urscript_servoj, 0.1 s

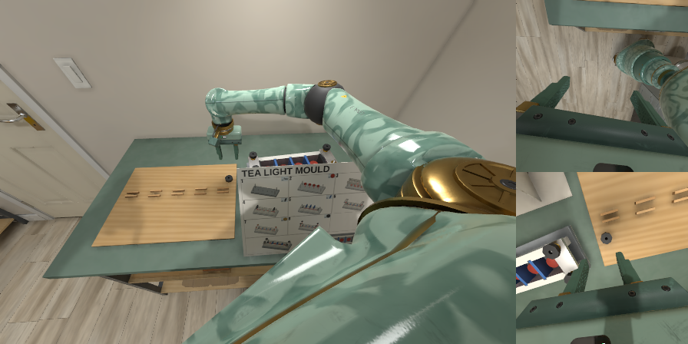R joints 85 36 -94 73 115 -96 -78, 551 -248 1013, 0 0 -100, 58 81 0, 50. L joints 105 68 -84 127 148 -125 60, 345 291 1197, 0 0 -100, -70 -72 0, 110. Torso joints 432. Base. Head -37 49. Camera 100 -47 1466, 53 -40 -75, -60 -80 0
servoj([1.4916, 0.6203, -1.6383, 1.2712, 2.0137, -1.6710, -1.3565]) # right
rq_move(140) # right
servoj([1.8379, 1.1929, -1.4696, 2.2156, 2.5849, -2.1887, 1.0456]) # left
rq_move(0) # left
set_torso([0.432])
set_base([0.000, 0.000, 0.0000])
set_head([-0.6481, 0.8488])

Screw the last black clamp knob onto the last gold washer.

servoj([1.4025, 0.5402, -1.5912, 1.1691, 1.9367, -1.6263, -1.7155]) # right
servoj([1.8372, 1.1920, -1.4695, 2.2155, 2.5846, -2.1876, 1.0457]) # left
set_base([0.000, 0.000, -0.0001])
set_head([-0.6470, 0.8489])
